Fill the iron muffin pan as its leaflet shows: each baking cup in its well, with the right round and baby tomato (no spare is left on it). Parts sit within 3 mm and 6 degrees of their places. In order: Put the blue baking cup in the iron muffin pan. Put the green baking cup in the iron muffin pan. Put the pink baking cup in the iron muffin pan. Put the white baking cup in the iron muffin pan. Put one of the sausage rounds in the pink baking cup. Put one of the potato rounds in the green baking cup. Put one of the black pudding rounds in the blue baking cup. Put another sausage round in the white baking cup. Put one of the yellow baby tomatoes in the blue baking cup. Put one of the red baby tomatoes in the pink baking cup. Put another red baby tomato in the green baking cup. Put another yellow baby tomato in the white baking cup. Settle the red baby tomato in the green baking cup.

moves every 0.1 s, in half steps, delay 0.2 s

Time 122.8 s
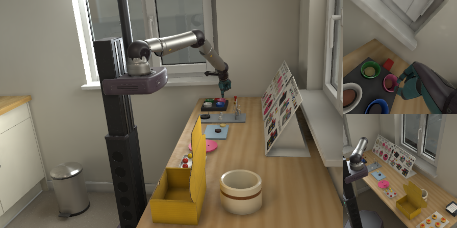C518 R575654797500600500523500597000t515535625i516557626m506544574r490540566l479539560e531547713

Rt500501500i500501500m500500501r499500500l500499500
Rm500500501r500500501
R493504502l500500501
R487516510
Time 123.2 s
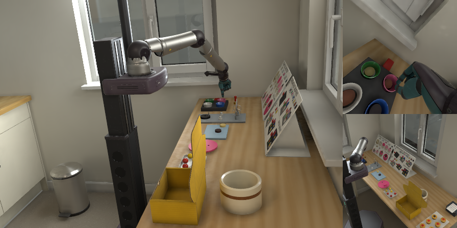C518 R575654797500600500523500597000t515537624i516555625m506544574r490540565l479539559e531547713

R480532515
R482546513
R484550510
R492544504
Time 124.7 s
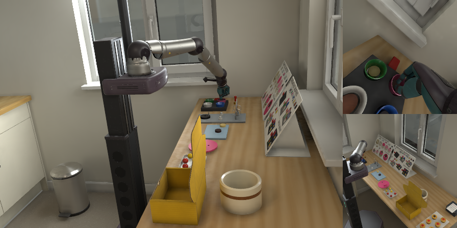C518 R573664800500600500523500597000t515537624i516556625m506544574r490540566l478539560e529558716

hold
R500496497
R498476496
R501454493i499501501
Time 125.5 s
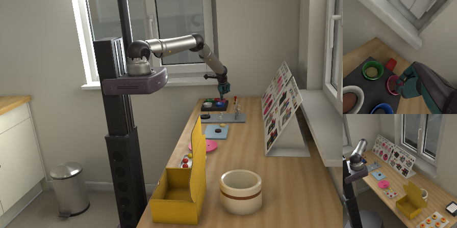C518 R575656798500600500523500597000t515537624i516557626m506544574r490540566l478539560e530550714

hold
R500494497
hold
hold
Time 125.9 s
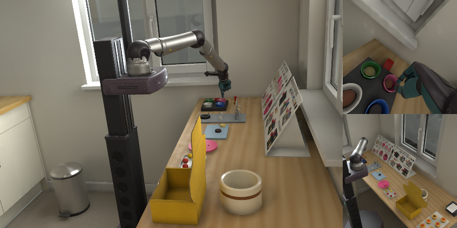C518 R576654797500600500523500597000t515537624i516556626m506544574r490540566l478539560e531548713

hold
R494490501500506500500t500494500i500506500
R492482504500514500500t500483500i499517500
R491480505500526500500t500472500i499528500
R489484504500536500500t500475500i499525500
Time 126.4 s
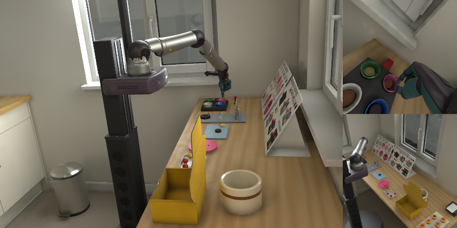C518 R575653797500600500527500596014t515526625i515568626m506544574r490540566l478539560e530546713

R489490504500544500500i500515499
R492494504500546500500
R491498505500542500500
R489500507498534499500t500499500
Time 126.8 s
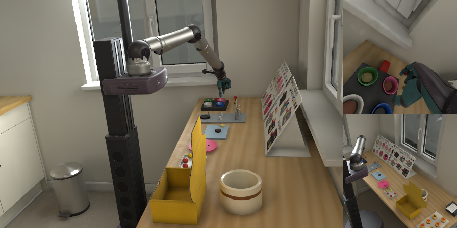C518 R574652798499600500548500588045t515506625i515588625m506544574r490540566l478539560e525540720

R491500505500522497500
hold
hold
R498498499500502500500
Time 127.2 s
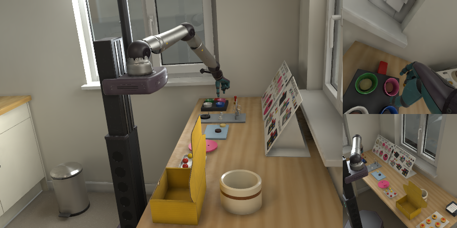C518 R573652799500600500558500582046t515505625i515588625m506544574r490540566l478539560e518538726

hold
hold
R497522500
R497546500
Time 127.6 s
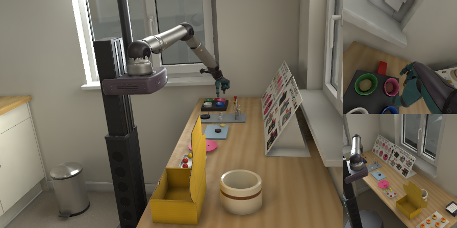C518 R573652799500600500559500581046t515505625i515588625m506544574r490540566l478539560e518538727

R498560499
R500556500
R498538499
R497522498
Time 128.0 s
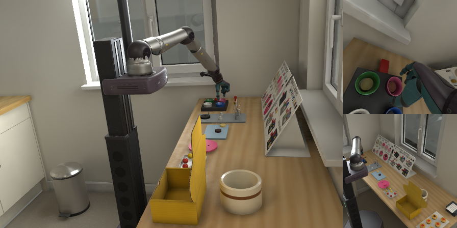C518 R573660800500600500558501581046t515505625i515588625m506544574r490540566l478539560e518546728

hold
hold
hold
hold
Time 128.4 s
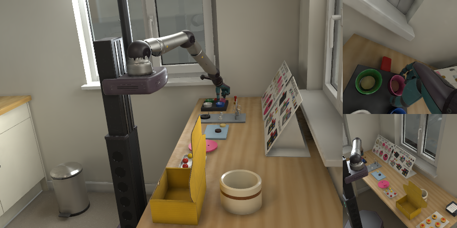C518 R573663800500600500558500581046t515505625i515588625m506544574r490540566l478539560e518548728

Rt500511500i500488500
hold
Rt500509500i500495500
Rt500499500i500499500
Rt500503500i500494500m500500498r500500498l501500499
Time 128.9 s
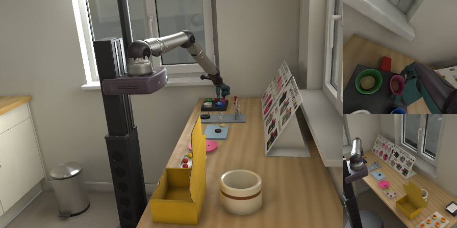C518 R573663800500600500558500581035t515512625i515580625m506544574r490540566l478539560e518548728

Rt501504499i501491499m500500497r500500497l501500497
R498496499t501507499m500500497
Rt500508499m500500497r500500497l501500497
R500496497i500493500m500500497r500500497
Rm500500497l500500498
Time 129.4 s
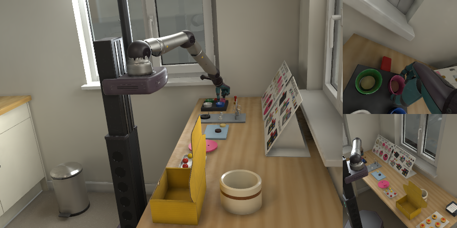C518 R573662800500600500558500581034t515512624i515578625m507544570r490540562l479539556e518548728

R500498497m500500497r500500497l500500498
hold
Rm500500497r499501498l500501498
hold
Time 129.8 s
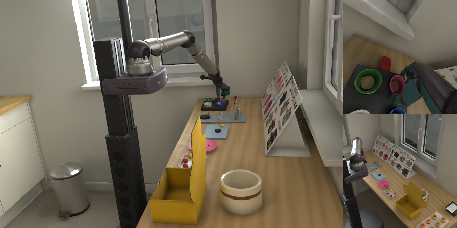C518 R573663800500600500558500581034t515512624i515578626m507544567r491540559l479539554e518549727

hold
Rt500504500i500496500
Rt499500500i500499500m500500501r501500500l500499501
Rt500498500i500502500
Rt500496500i500504500
Rt500492500i500510500m500500503r500500502l501500501
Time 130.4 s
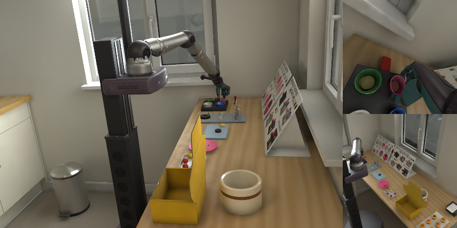C518 R573662800500600500558500581035t515511624i515579626m507544565r490541558l478540553e518549727

Rm500500505r499499504l501500502
Rt500497500i500505499m500500506r499499504l500500502
Rt500501500m500500505r500500504
R497486498r500501503l500500502
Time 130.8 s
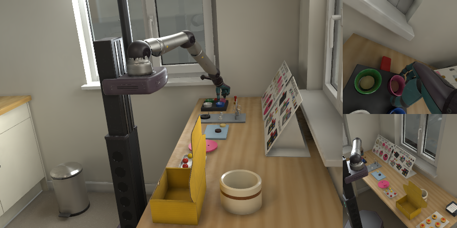C518 R574662800500600500558500581047t515504624i515589626m507544569r490540561l479539555e518549727

R498466496m500500502r500500502
R493444479500502500500r500500502l500500502
R485430448500506500500i500499500l500500502
R476428414500512500500
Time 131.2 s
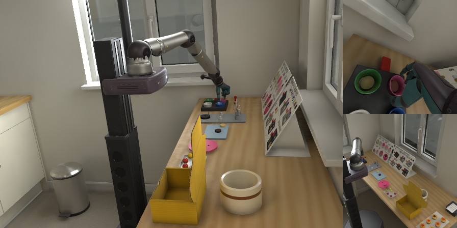C518 R574660800500600500559500581046t515505624i515589625m507544574r490540565l479539557e519545727

R466436386500514500500
R461446369500516500500
R458458360500518500500
R456466356500520500500e526416416
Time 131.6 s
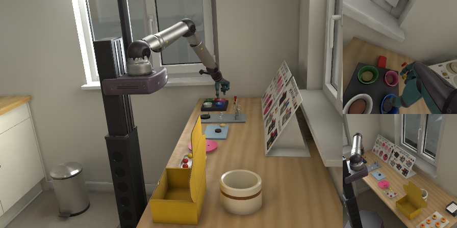C518 R570650787500600500563500577046t515505624i515588625m507544574r490540566l478539559e522526719

R456472353499522502500e527428412
R456476350499522502500e525438410
R456480350499522502500e521448412
R456484350499522502500e519456415
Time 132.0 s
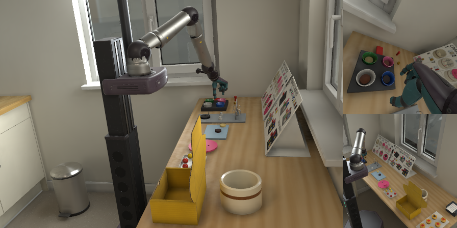C518 R564644762500600501572499569046t515505624i515588625m507544574r490540566l478539559e526514705

R457486351499524502500e516460416
R457488351500526500500
R457490351500526500500
R456494350500526500500
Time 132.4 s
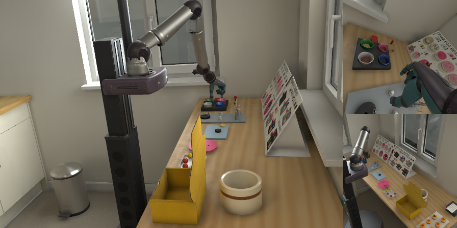C518 R557642739500600500581500559046t515505624i515588625m507544574r490540566l478539559e529507691

R457494351500526500500
R457496351499526502500
R457498351499528502500
R457500351499528502500
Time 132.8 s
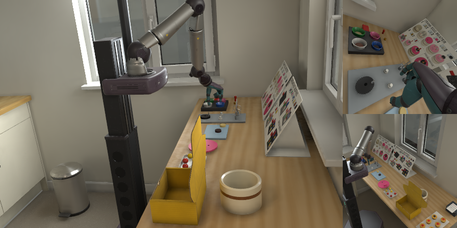C518 R551641716500600501588500547046t515505624i515588625m507544574r490540566l478539559e531504677

R457502351500528500500
R456504350500526500500
R455504351500526500500
R455506351500526500500
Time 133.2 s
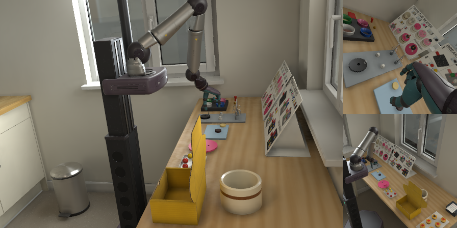C518 R546641695500600500594500535046t515505624i515588625m507544574r490540566l478539559e533505663

R456508353500526500500
R456510353500526500500
R457512351500526500500
R457512351500526500500
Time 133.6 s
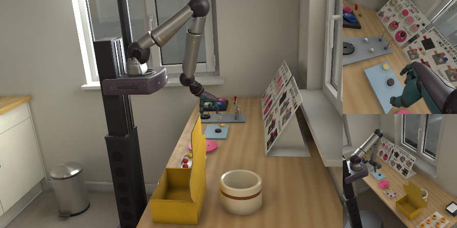C518 R539642672500600500598500522046t515505624i515588625m507544574r490540566l478539559e532507645

R456516353500524500500
R456518353500522500500
R456522353500522500500
R456524353499522502500
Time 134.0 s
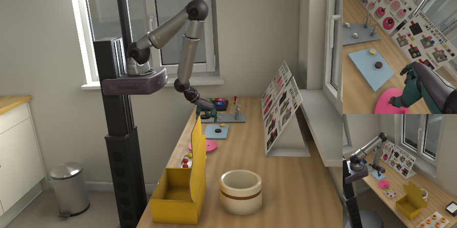C518 R533645649500600501600500508046t515505624i515588625m507544574r490540566l478539559e527510627

R455528354499520502500
R459532362499518502500
R463534376498516499500
R470536397500512500500
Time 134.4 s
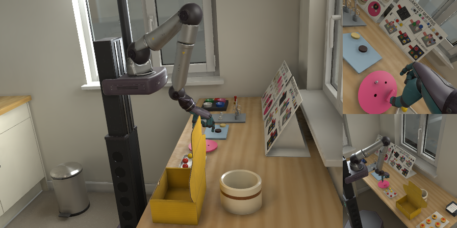C518 R527649627500600500600500497046t515505624i515588625m507544574r490540566l478539559e518513612

R475532419500508500500
R482526445
R489516468
R496506486498502499500
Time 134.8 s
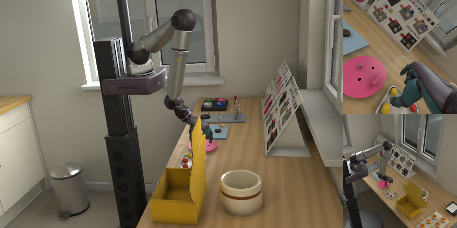C518 R522654611500600501600500491046t515505624i515588625m507544574r490540566l478539559e513517603

hold
R497500500
hold
hold
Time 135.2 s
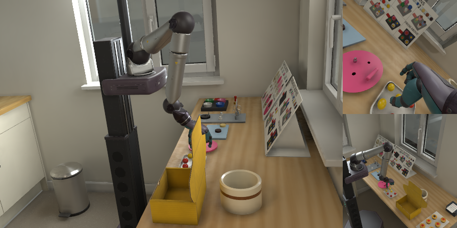C518 R522655608500600500599500490046t515505624i515588625m507544574r490540566l478539559e512518602

Rt500512500i500487500
R499498502
Rt500510500i500488500
Rt500509500
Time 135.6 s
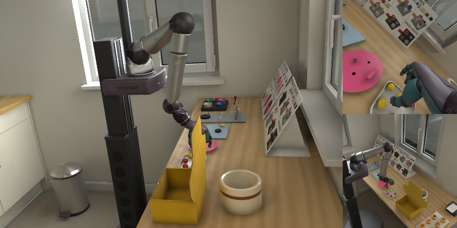C518 R522656608500600500599500490036t515512625i514581625m507544574r490540566l478539559e512519602

Rt500507500i500496500
Rt501499500i501498500
Rt501503499i501492499m500500498r500500498l501500499
Rt500502500i500499500m499500500r499500500l501500500
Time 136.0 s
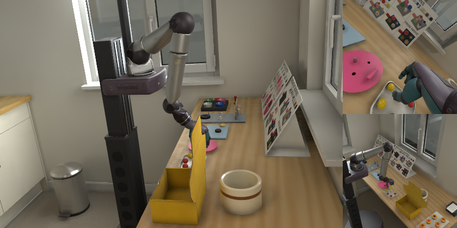C518 R522655608500600500599500490021t515522625i515572625m507544574r490540566l478539559e512519602

Rt500507499i500496499m500500499r500500499l500500499
Rt500501500i500500501m500500501r500500501l500500501
R500512500t500504499i500495499m500500499r500500499l500500499
R500534500t500498501i500502501m500500501r500500501l500500501
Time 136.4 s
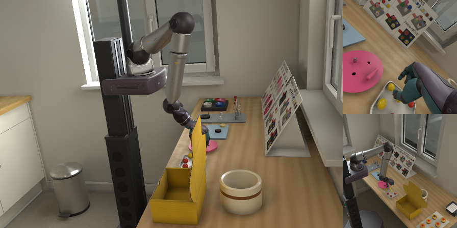C518 R522655608500600500599500490015t515526624i515568625m506543573r490540565l479539559e512519602

R500550500
R498556499
R498546499
R498530499
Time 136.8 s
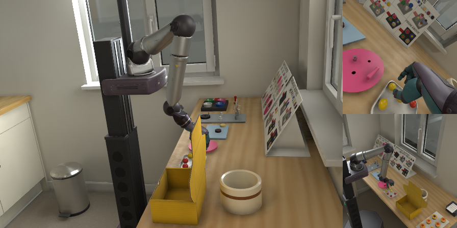C518 R522660608500600500599500490018t515524625i516570626m506543574r490540566l478539559e514525600

R499514502
hold
hold
hold
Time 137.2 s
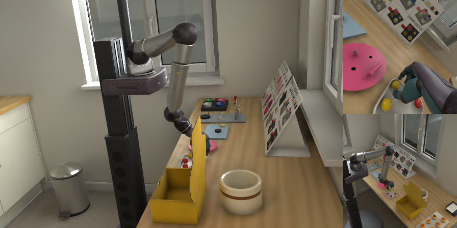C518 R522665608500600500599500490018t515524625i516570626m506543574r490540566l478539559e514529599

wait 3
R499500502
hold
hold
Rt500513500i500487500
Rt500506499i500495499r500500499
Rt500505499i500495499r499500500
Rt500504499i501493498
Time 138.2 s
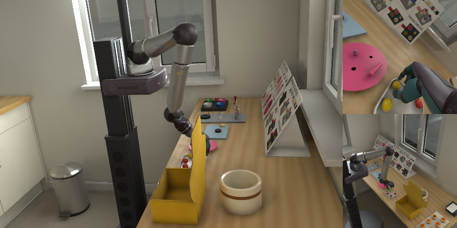C518 R522666608500600500599500490010t515529625i515565627m506543574r490540566l478539559e514529599

Rt501506499i501492499m500500498r500500498l501500498
R499498502m500500497r501500497
Rm500500497l501500497
Rt500506499m500500497r500500497
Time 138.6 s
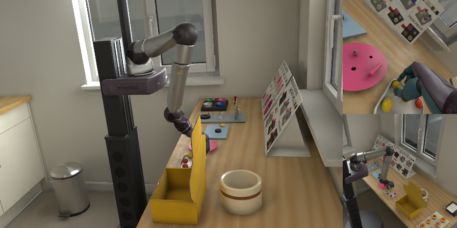C518 R522665608500600500599500490008t515530625i516562626m506544573r490540565l479539558e514529599

Rm500500497l500501498
hold
hold
Ri500495499r500501499
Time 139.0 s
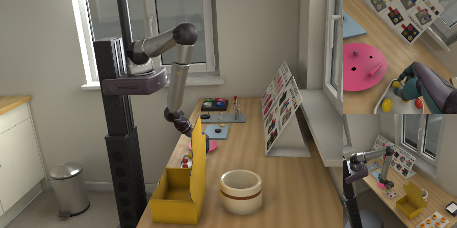C518 R522665608500600500599500490008t515530625i516562626m507544569r490540562l479540555e514529599

R499498502
hold
R499496502
R499494502
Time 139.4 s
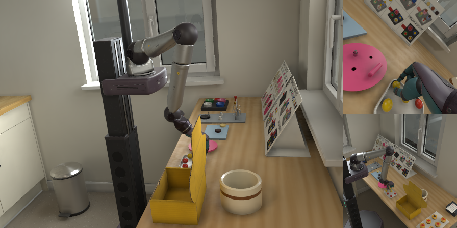C518 R522665608500600500599500490007t515531625i515562626m507544568r490541561l479540555e514529599

R497492500
R497490500
R497488500
hold
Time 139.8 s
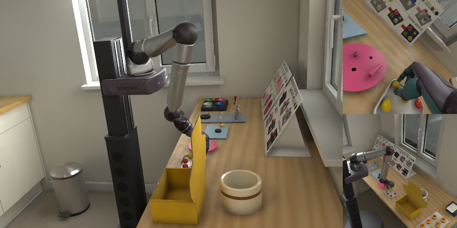C518 R522664608500600500599500490007t515531625i515562626m507544568r490541561l479540555e514528599

hold
hold
hold
R499482502
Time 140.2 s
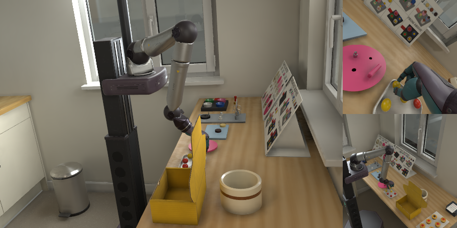C518 R522663608500600500599500490007t515531625i515562626m507544568r490541561l479540555e514527600

R499464502
R499436502
R499416504
R503398518500496500500
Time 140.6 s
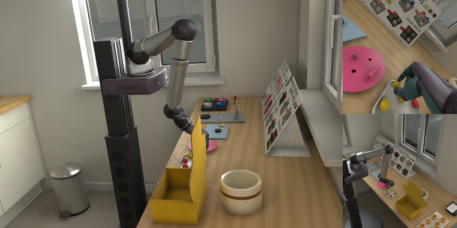C518 R522659608500600500599500490007t515531625i515562626m507544568r490541561l479540555e513522601

R509390537500494500500
R517400572500490500500
R525420604502486501500
R532442627502482501500
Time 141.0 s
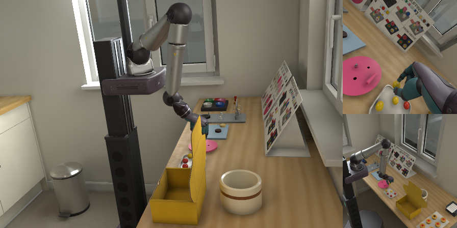C518 R523643612500600500600500492007t515531625i515562626m507544568r490541561l479540555e510505609

R534458637502480501500
R535468643500478500500
R534476644500476500500
R534482647500474500500
